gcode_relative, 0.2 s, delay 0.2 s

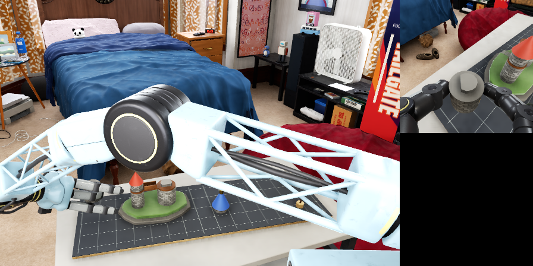R 584 707 107, 73 -46 -50, -53 -85 1, 47, tips 0 -36 176, 30 108 170, 0 34 178, -30 108 170. Camera -224 386 706, 89 -1 -45, 0 -100 2

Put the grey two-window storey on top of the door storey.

G91 G1 X-1.9 Y-9.9 Z26.1 A0.1 B0.3 C6.3 S31.7
M100 (index) 0.0 -3.0 1.7
M100 (ring) 0.0 -3.5 1.0
